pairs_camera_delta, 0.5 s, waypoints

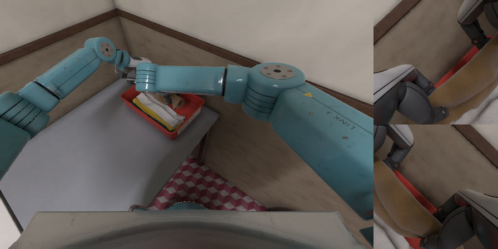R -51 -113 588, 1 46 89, 54 -75 38, 14, tips 16 18 125, 24 48 125, 4 47 126. L -163 -189 636, 9 51 85, -70 64 -31, 3, tips 16 -28 124, 22 -46 124, 4 -45 125. Base. Head 0 57. Camera 554, 0 -54 -84

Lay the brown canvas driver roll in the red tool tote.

R: position x=+17 y=+7 z=+49 rotation rx=+0.5 ry=+0.2 rz=-0.7 grip=-14 thumb thumb_x=+1 thumb_y=+24 thumb_z=-5 index index_x=-4 index_y=-11 index_z=-5 middle middle_x=+1 middle_y=-6 middle_z=-3 | L: position x=+17 y=+8 z=+50 rotation rx=+0.4 ry=+0.0 rz=+0.0 grip=-3 thumb thumb_x=+0 thumb_y=-16 thumb_z=-4 index index_x=-2 index_y=+10 index_z=-5 middle middle_x=+0 middle_y=+4 middle_z=-3 | base forward=+0 left=+0 turn_left=+0.0
